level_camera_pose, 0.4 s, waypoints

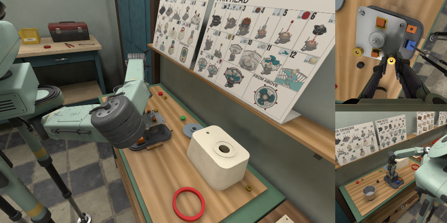R -118 479 661, -1 100 0, -73 0 -69, 20. Base. Camera 615, 2 58 81, 100 -3 0
R471620415499600500427500431020 B500500500

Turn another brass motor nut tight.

R471620415500600499409499458013 B500501500
